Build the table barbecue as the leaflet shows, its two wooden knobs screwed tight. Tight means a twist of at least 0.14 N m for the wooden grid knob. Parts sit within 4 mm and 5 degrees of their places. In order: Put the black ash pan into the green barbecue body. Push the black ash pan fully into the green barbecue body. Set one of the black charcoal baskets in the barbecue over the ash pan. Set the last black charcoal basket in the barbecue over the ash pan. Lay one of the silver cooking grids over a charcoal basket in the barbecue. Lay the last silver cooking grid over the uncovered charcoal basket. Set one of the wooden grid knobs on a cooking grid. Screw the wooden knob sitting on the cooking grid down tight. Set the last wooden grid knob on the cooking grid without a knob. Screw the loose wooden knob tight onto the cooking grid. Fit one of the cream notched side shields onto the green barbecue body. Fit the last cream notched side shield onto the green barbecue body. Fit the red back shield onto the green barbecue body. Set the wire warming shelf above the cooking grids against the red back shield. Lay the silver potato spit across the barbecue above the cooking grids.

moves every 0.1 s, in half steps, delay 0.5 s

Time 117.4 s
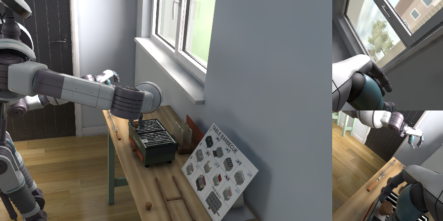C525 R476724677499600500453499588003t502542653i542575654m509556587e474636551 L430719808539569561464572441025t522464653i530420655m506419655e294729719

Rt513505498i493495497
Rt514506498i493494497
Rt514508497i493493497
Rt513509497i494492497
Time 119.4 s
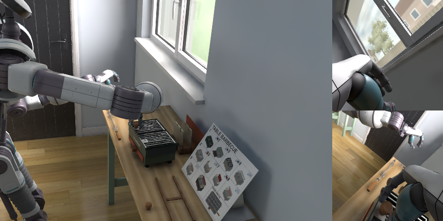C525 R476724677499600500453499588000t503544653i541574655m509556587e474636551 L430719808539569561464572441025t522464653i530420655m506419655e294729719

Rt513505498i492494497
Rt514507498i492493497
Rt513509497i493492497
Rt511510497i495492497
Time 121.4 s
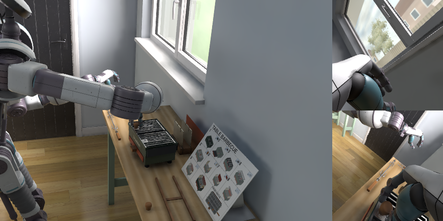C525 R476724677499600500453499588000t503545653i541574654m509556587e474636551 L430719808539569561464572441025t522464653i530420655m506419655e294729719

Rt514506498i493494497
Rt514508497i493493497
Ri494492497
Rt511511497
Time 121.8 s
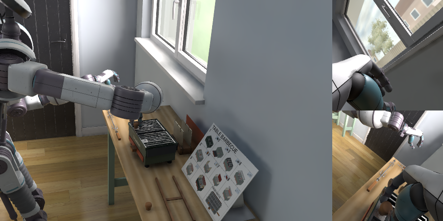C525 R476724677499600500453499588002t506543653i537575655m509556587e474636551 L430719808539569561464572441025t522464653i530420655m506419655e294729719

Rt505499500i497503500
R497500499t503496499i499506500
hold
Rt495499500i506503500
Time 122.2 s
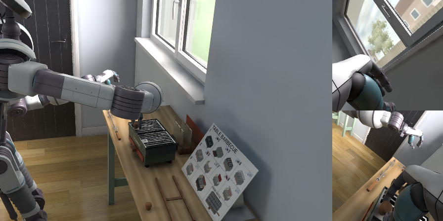C525 R477724677499600500453499588009t513538653i530578655m509556587e474636551 L430720808539569561464572441025t522464653i530420655m506419655e294729719

Rt487503500i512498500
Rt483508500i516493500
Rt486510500i513491500
Rt495510500i505491500
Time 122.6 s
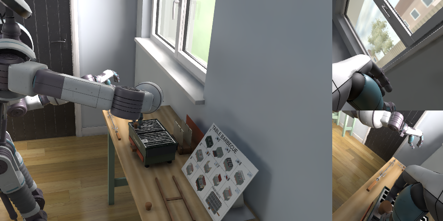C525 R477724677499600500453499588015t520534653i524582654m509556587e474636551 L430719808539569561464572441025t522464653i530420655m506419655e294729719

Rt504511500i498490499
Rt509511499i494489497
Rt510506500i495492498
Ri495493498
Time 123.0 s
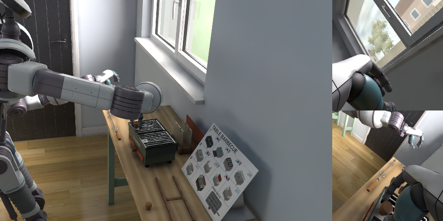C525 R476724677499600500453499588013t508535653i536582655m509556587e474636551 L430719808539569561464572441025t522464653i530420655m506419655e294729719

Rt510504500i495494498
Rt511504499i494494497
Rt512505498i492495497
Rt513506498i492494497
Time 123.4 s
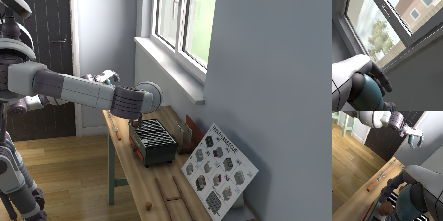C525 R476724677499600500453499588000t504546653i540573655m509556587e474636551 L430719808539569561464572441025t522464653i530420655m506419655e294729719

Rt514507497i493493497
Rt513509497i494492497
Rt512510497i495491497
Rt506500500i496502500
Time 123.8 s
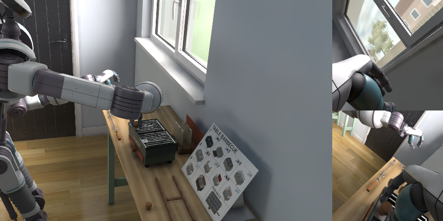C525 R476724677499600500453499588003t507543653i537575655m509556587e474636551 L430719808539569561464572441025t522464653i530420655m506419655e294729719

Rt503498500i498505500
Rt502497499i500506500
Rt498498500i504504500
Rt490501500i510500500
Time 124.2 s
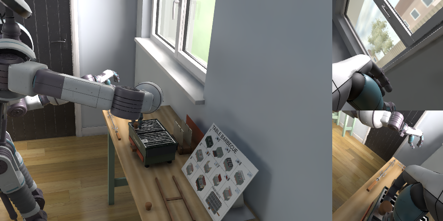C525 R477724678499600500453499588011t516537653i527579655m509556587e474636551 L430720808539569561464572441025t522464653i530420655m506419655e294729719

Rt484506500i515494500
Rt484510500i515491500
Rt491510500i508491500
Rt501510499i500491499
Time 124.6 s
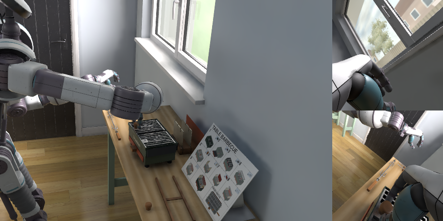C525 R477724677499600500453499588016t520533653i523583654m509556587e474636551 L430719808539569561464572441025t522464653i530420655m506419655e294729719

Rt508511499i495489498
Rt509510499i494490498
Rt509505500i495493498
Rt510504500i495494498
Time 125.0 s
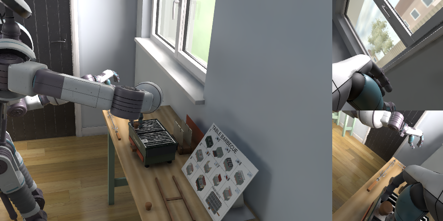C525 R476724677499600500453499588010t505537654i539580655m509556587e474636551 L430719808539569561464572441025t522464653i530420655m506419655e294729719

Rt511504499i494494497
Rt512505499i493495497
Rt513506498i493494497
Rt513507498i493494497
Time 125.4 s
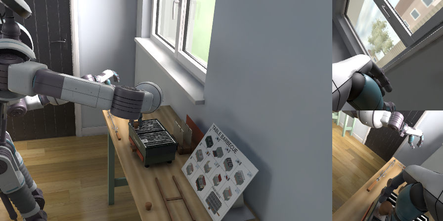C525 R476724677499600500453499588000t504546653i540573655m509556587e474636551 L430719808539569561464572441025t522464653i530420655m506419655e294729719

Rt513508497i493493497
Rt512509497i494492497
Rt510511497
Rt505499500i498503500
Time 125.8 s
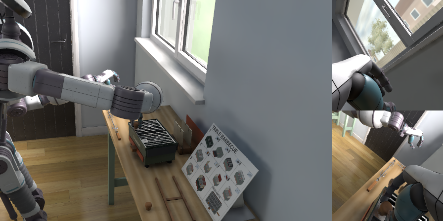C525 R476724678499600500453499588005t508541653i535576655m509556587e474636551 L430719808539569561464572441025t522464653i530420655m506419655e294729719

Rt503496499i500506500
Rt500496499i501505500
R497500499t493499500i507502500
Rt486504500i513497500
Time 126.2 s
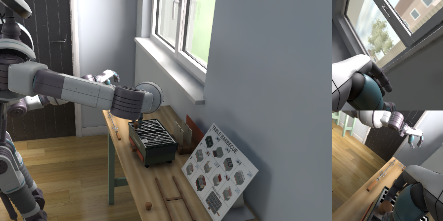C525 R477724677499600500453499588011t516537653i527579655m509556587e474636551 L430720808539569561464572441025t522464653i530420655m506419655e294729719

Rt483509500i516492500
Rt488510500i511491500
Rt497510500i504491500
Rt506511500i497490499
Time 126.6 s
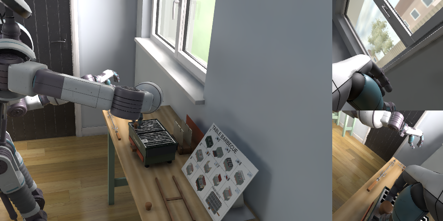C525 R477724677499600500453499588016t521533653i524583654m509556587e474636551 L430719808539569561464572441025t522464653i530420655m506419655e294729719

Rt509511499i494489497
Rt509506500i494493498
Rt510505500
Rt510504499i494494497
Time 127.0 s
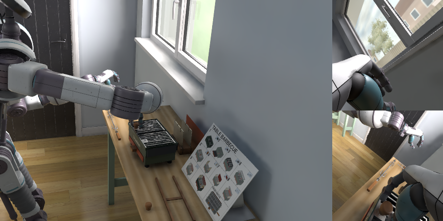C525 R476724677499600500453499588007t502539653i541578655m509556587e474636551 L430719808539569561464572441025t522464653i530420655m506419655e294729719

Rt512505499i494495497
Rt512505498i493494497
Rt513507498i492494497
Rt514508497i493493497
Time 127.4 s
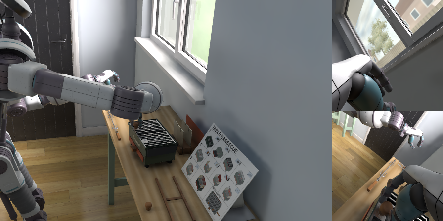C525 R476724677499600500453499588000t505545653i539573655m509556587e474636551 L430719808539569561464572441025t522464653i530420655m506419655e294729719

Rt513509497i494492497
Rt511511497i496491498
Rt505500500i497502500
Rt503497500i499505500
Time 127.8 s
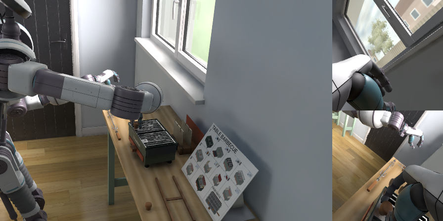C525 R476724677499600500453499588006t509540653i534577655m509556587e474636551 L430719808539569561464572441025t522464653i530420655m506419655e294729719

Rt501496500i500505500
Rt496498499i504503500
Rt488502499i511499500
Rt483507500i516494500
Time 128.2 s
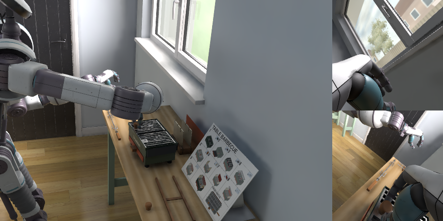C525 R477724677499600500453499588011t518536653i525579654m509556587e474636551 L430720808539569561464572441025t522464653i530420655m506419655e294729719

Rt485510500i515491500
Rt493510500i507491500
Rt503511500i499490499
Rt509511499i494489497
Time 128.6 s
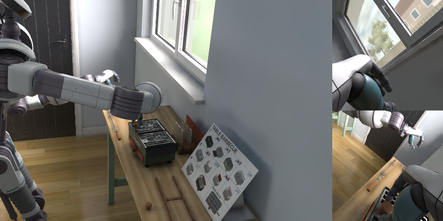C525 R476724677499600500453499588018t521532654i524584655m509556587e474636551 L430719808539569561464572441025t522464653i530420655m506419655e294729719

Rt510507500i494492498
hold
Rt510505500i495494498
Rt511505499i494494497
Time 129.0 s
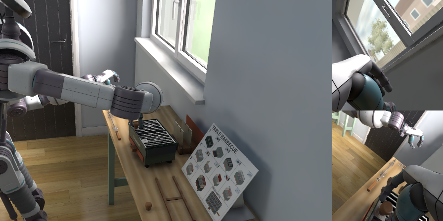C525 R476724677499600500453499588005t502541653i542576655m509556587e474636551 L430719808539569561464572441025t522464653i530420655m506419655e294729719

Rt512505498i493495497
Rt513506498i492494497
Rt513507497i492494497
Rt513509497i493493497
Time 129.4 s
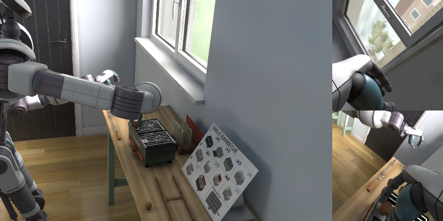C525 R476724677499600500453499588000t505544653i539573655m509556587e474636551 L430719808539569561464572441025t522464653i530420655m506419655e294729719

Rt512510497i495492497
Rt506500500i496502500
Rt504498500i498504500
Rt503497499i500506500
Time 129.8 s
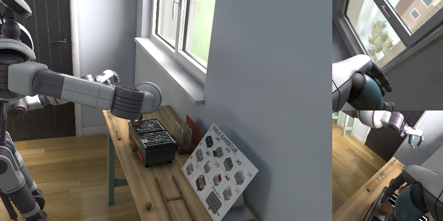C525 R476724677499600500453499588007t510539653i533577655m509556587e474636551 L430720808539569561464572441025t522464653i530420655m506419655e294729719

Rt499498499i502504500
Rt492500500i509501500
Rt485505500i515495500
Rt484509500i516491500
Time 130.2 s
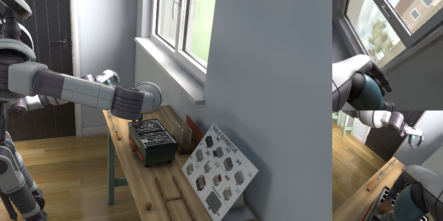C525 R477724677499600500453499588012t519535653i524580654m509556587e474636551 L430719808539569561464572441025t522464653i530420655m506419655e294729719

Rt489510500i510491500
Rt498510500i501491499
Rt506511499i495490498
Rt509511499i493489497
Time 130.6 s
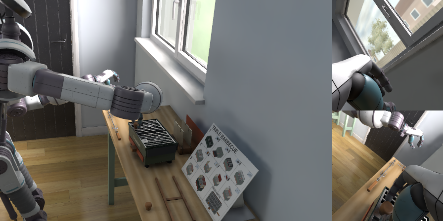C525 R476724677499600500453499588018t518532653i527585655m509556587e474636551 L430719808539569561464572441025t522464653i530420655m506419655e294729719

Rt509506500i495493498
Rt510505500
Rt511504499i495494498
Rt512504499i494495498
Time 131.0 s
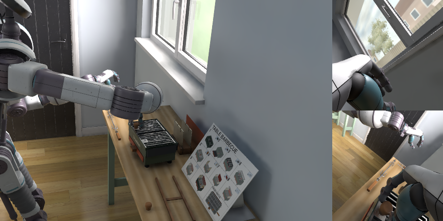C525 R476724677499600500453499588003t502543653i542575655m509556587e474636551 L430719808539569561464572441025t522464653i530420655m506419655e294729719

Rt513505498i492495497
Rt513507498i492494497
Rt513508497i492493497
Rt512510497i494492497
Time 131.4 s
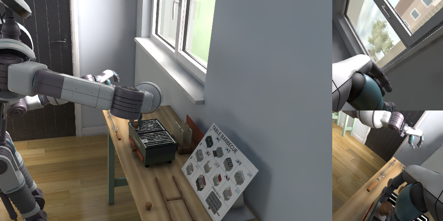C525 R476724677499600500453499588000t505544653i538574655m509556587e474636551 L430719808539569561464572441025t522464653i530420655m506419655e294729719

Rt511511497
Rt505500500i498503500
Rt503497499i500506500
R497500499t501497499
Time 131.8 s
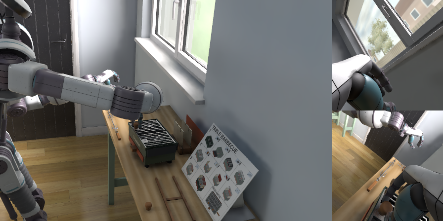C525 R476724677499600500453499588008t512538653i531578655m509556587e474636551 L430719808539569561464572441025t522464653i530420655m506419655e294729719

Rt495499499i506503500
Rt487503500i512498500
Rt483508500i516493500
Rt486509500i513491500
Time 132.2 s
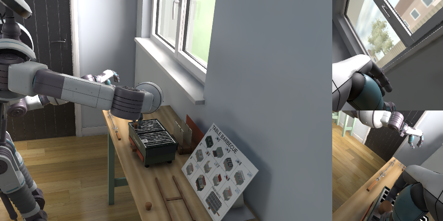C525 R477724677499600501453499588012t520535654i524580654m509556587e474636551 L430719808539569561464572441025t522464653i530420655m506419655e294729719

Rt495510500i505491500
Rt504510500i498490499
Rt509511500i494489498
Rt509506500i494492498
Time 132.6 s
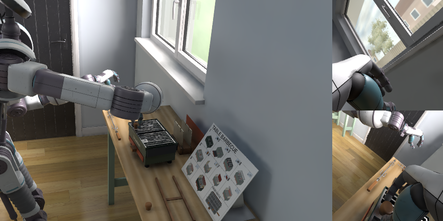C525 R476724677499600500453499588017t515533653i530584654m509556587e474636551 L430719808539569561464572441025t522464653i530420655m506419655e294729719

Rt509505500i495493498
Rt510505499i495494497
Rt511505499i494494497
Rt512505498i492495497
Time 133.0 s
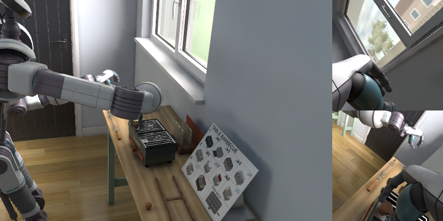C525 R476724677499600500453499588000t503545653i541573655m509556587e474636551 L430719808539569561464572441025t522464653i530420655m506419655e294729719

Rt513506498i492494497
Rt513507497i492493497
Rt513509497i494492497
Rt511510497i495491497
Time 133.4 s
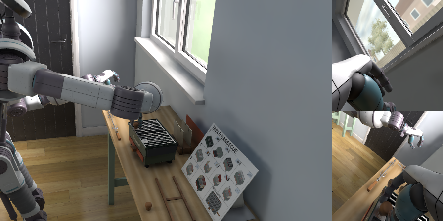C525 R476724677499600500453499588001t506544653i538574655m509556587e474636551 L430719808539569561464572441025t522464653i530420655m506419655e294729719

Rt506500500i497502500
Rt503498500i499505500
Rt502497500i500506500
Rt498498500i504504500
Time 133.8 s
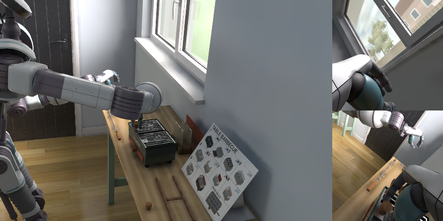C525 R477724677499600500453499588009t514538653i529579655m509556587e474636551 L430719808539569561464572441025t522464653i530420655m506419655e294729719

Rt490501499i510500500
Rt484506499i515494500
Rt484510500i515491500
Rt491510500i508491500
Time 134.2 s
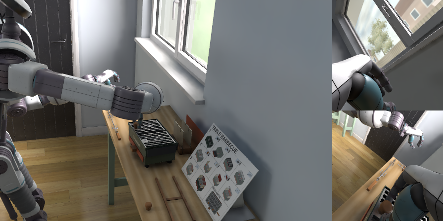C525 R477724677499600500453499588013t520535653i523581654m509556587e474636551 L430719808539569561464572441025t522464653i530420655m506419655e294729719

Rt500510500i500491499
Rt508511499i495489498
Rt509510499i494490497
Rt509505500i495493498
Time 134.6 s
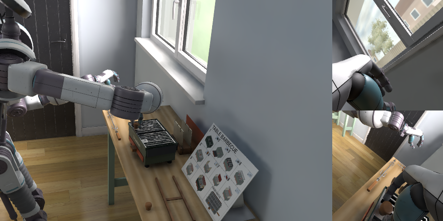C525 R476724677499600500453499588017t514533653i531585655m509556587e474636551 L430719808539569561464572441025t522464653i530420655m506419655e294729719

Rt510504500i495494498
Rt511504500i494494498
Rt512504498i493495497
Rt513505498i493494497
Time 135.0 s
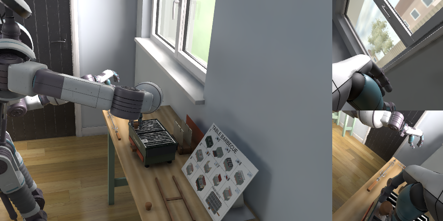C525 R476724677499600500453499588000t504546653i540573654m509556587e474636551 L430719808539569561464572441025t522464653i530420655m506419655e294729719

Rt514507498i493494497
Rt513508497i493493497
Rt512510497i494492497
Rt510511497
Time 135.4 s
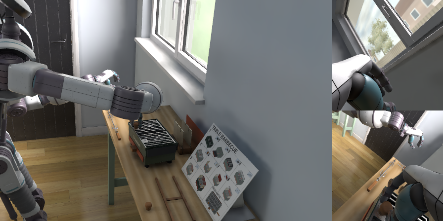C525 R476724677499600500453499588001t506544653i538574655m509556587e474636551 L430719808539569561464572441025t522464653i530420655m506419655e294729719

Rt504499500i498503500
Rt502496500i499506501
Rt500496500i501505501
Rt494499500i508502500
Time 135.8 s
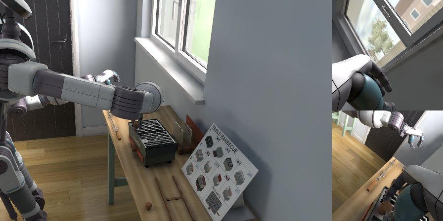C525 R477724678499600500453499588010t515537653i528579655m509556587e474636551 L430720808539569561464572441025t522464653i530420655m506419655e294729719

Rt486504500i514497500
Rt483509500i516492500
Rt488510500i511491500
Rt497510499i503491499
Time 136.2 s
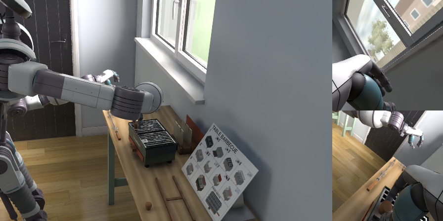C525 R477724677499600500453499588015t520534653i523582655m509556587e474636551 L430719808539569561464572441025t522464653i530420655m506419655e294729719

Rt505511499i496490498
Rt509511499i494489497
Rt510506500i495493498
Rt509505500
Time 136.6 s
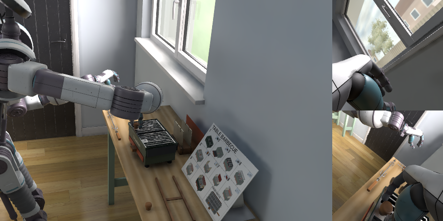C525 R476724677499600500453499588013t507536654i537581655m509556587e474636551 L430719808539569561464572441025t522464653i530420655m506419655e294729719

Rt510504499i494494497
Rt511504499i493494497
Rt513505498i493494497
Rt513506498i493494497
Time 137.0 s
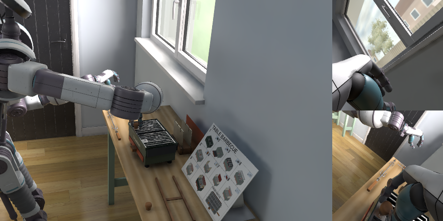C525 R476724677499600500453499588000t504545653i540573655m509556587e474636551 L430719808539569561464572441025t522464653i530420655m506419655e294729719

Rt513508497i493493497
Rt512509497i493492497
Rt511510497
Rt506500500i497502500
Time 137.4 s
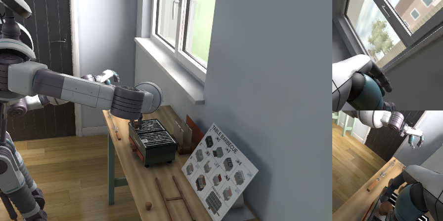C525 R476724677499600500453499588003t507543653i537575655m509556587e474636551 L430719808539569561464572441025t522464653i530420655m506419655e294729719

Rt503497500i499505501
Rt502497500i500506501
R497500499t497498500i505503500
Rt489502500i512499500
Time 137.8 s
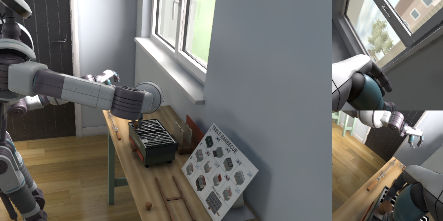C525 R477724677499600500453499588011t516537653i526579654m509556587e474636551 L430719808539569561464572441025t522464653i530420655m506419655e294729719

Rt483507500i516494500
Rt485510500i514491500
Rt493510499i506491499
Rt502511499i498490498
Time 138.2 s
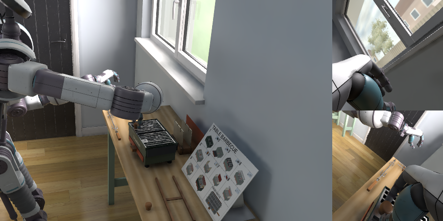C525 R476724677499600500453499588017t520533653i523584655m509556587e474636551 L430719808539569561464572441025t522464653i530420655m506419655e294729719

Rt508511499i494489498
Rt510506500
Ri495493498
Rt510505499i495494497
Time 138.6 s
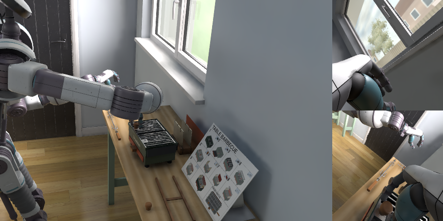C525 R476724677499600500453499588010t504538654i540579655m509556587e474636551 L430719808539569561464572441025t522464653i530420655m506419655e294729719

Rt511505499i494495497
Rt512505498i493495497
Rt513506498i492494497
Rt514507498i493493497
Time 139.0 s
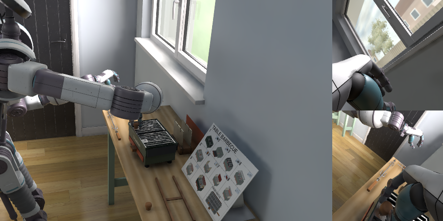C525 R476724677499600500453499588000t504546653i540573655m509556587e474636551 L430719808539569561464572441025t522464653i530420655m506419655e294729719

Rt513508497i493493497
Rt512510497i495492497
Rt506500500i496502500
Rt504498500i499504500
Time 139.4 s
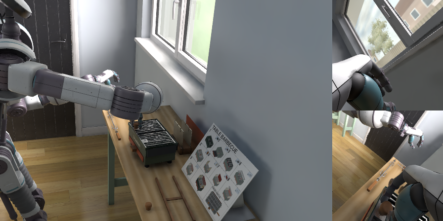C525 R476724677499600500453499588003t507542653i536576655m509556587e474636551 L430719808539569561464572441025t522464653i530420655m506419655e294729719

Rt502496500i499506501
Rt499498499i502504500
Rt492501500i509501500
Rt485505500i515495500
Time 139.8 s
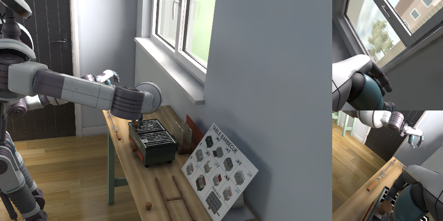C525 R477725677499600500453499588011t518536653i525579654m509556587e474637551 L430720808539569561464572441025t522464653i530420655m506419655e294729719

Rt483509500i515491500
Rt489510500i509491500
Rt499510500i502491499
Rt507511499i496490498
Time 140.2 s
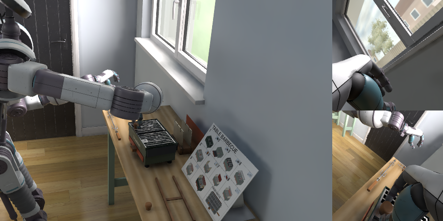C525 R476724677499600500453499588018t520532653i524585655m509556587e474636551 L430719808539569561464572441025t522464653i530420655m506419655e294729719

Rt510511499i494489497
Rt510506500i495493498
Rt510505500i495494498
Rt510504499i494494498
